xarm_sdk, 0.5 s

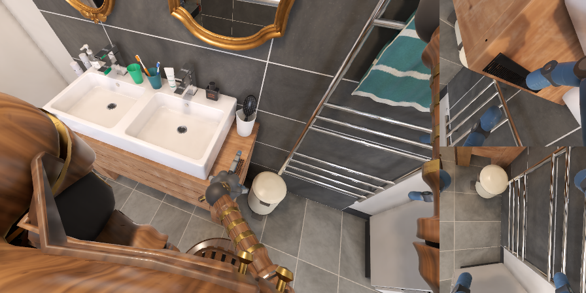R 520 -452 442, 35 40 -85, 78 -63 2, 195, tips 0 -110 179, 109 0 179, 0 109 179, -109 0 179. L 445 109 63, 53 0 -85, -1 100 0, 52, tips 0 36 166, 146 0 157, 0 -35 166, -146 0 158. Camera 100 22 927, 50 20 -84, 37 -93 0
right.set_servo_cartesian([520.5, -451.7, 441.6, 178.5, -32.1, 51.6])
right.set_gripper_position(850)
right.move_thumb(0.0, -109.6, 178.9)
right.move_index(109.4, 0.0, 179.0)
right.move_middle(0.0, 109.4, 179.0)
right.move_ring(-109.4, 0.0, 179.0)
left.set_servo_cartesian([444.8, 109.1, 63.0, -179.7, 32.0, -179.5])
left.set_gripper_position(224)
left.move_thumb(0.0, 36.1, 165.5)
left.move_index(146.2, 0.1, 157.3)
left.move_middle(-0.2, -35.1, 165.5)
left.move_ring(-145.8, 0.2, 157.7)

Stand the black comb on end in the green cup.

right.set_servo_cartesian([520.5, -451.8, 441.6, 178.4, -32.1, 51.6])
left.set_servo_cartesian([441.9, 108.4, 60.2, -179.8, 32.2, -179.8])
left.move_thumb(0.0, 35.5, 166.0)
left.move_index(146.3, 0.1, 157.1)
left.move_middle(-0.2, -34.6, 164.8)
left.move_ring(-146.3, 0.2, 157.9)
